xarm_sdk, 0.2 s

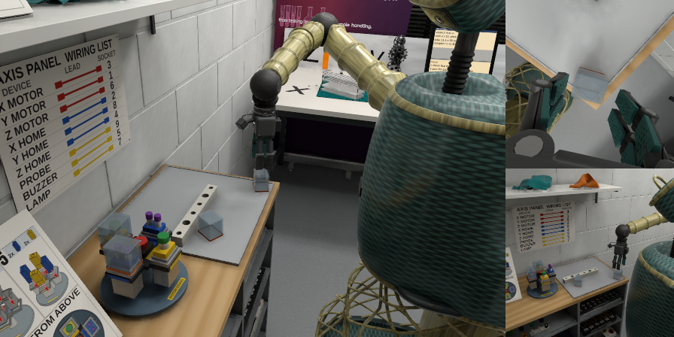R 491 -142 109, 0 0 -100, 37 -93 0, 67. Camera 276 907 653, 20 -86 -48, -97 -24 3
arm.set_servo_cartesian([490.8, -141.6, 109.2, 180.0, 0.1, 21.8])
arm.set_gripper_position(510)

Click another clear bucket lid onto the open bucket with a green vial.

arm.set_servo_cartesian([491.0, -141.9, 85.3, 180.0, 0.1, 22.3])
